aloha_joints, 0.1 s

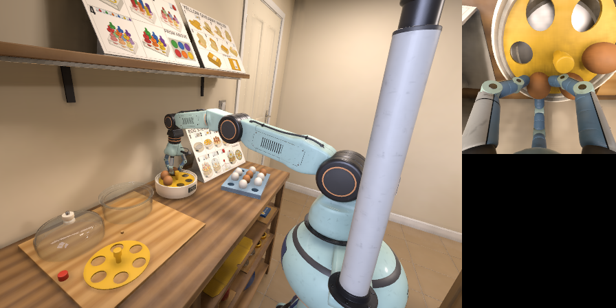R joints 8 71 27 0 74 -68, 717 -108 83, 6 -1 -100, 51 86 2, 35, tips 0 -26 146, 21 13 146, -22 13 146. Torso joints 317. Base. Camera 21 619 540, 43 -83 -34, -87 -49 8
[0.146, 1.242, 0.473, 0.007, 1.287, -1.183, 0.24, 0.000, -0.026, 0.146, 0.021, 0.013, 0.146, -0.022, 0.013, 0.146, 0.317, 0.000, 0.000, 0.000]

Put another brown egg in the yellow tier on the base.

[0.146, 1.243, 0.471, 0.007, 1.288, -1.183, 0.26, 0.000, -0.028, 0.146, 0.024, 0.015, 0.146, -0.024, 0.014, 0.146, 0.317, 0.000, 0.000, 0.000]
